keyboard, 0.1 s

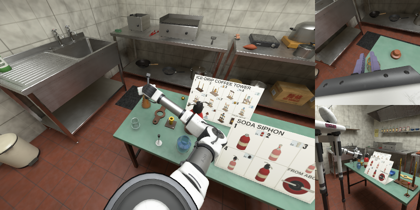R -91 519 666, -24 54 81, 96 -1 29, 16. Base. Head -7 46. Camera 1475, 0 72 70, 100 0 0

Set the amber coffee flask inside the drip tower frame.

> d2 f12 s5 z33
